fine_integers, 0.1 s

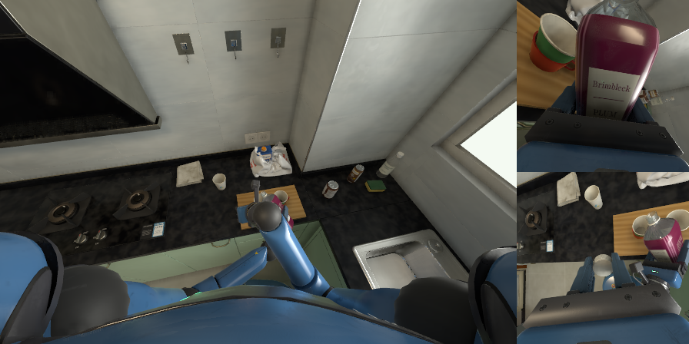R 384 63 308, 44 35 -82, 35 -92 -20, 33. L 470 -89 116, 90 -24 -36, 5 -77 64, 73. Base. Head 2 53. Camera 105 2 915, 60 2 -80, 3 -100 0
38371,6329,30812,-27176,-4131,-7414,3302,46957,-8861,11579,21495,5460,13320,7339,0,0,0,287,9201

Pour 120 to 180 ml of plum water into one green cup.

38318,6354,30832,-27175,-4134,-7420,2746,46861,-10421,11120,21387,6353,11842,6980,20,-10,-1,292,9200
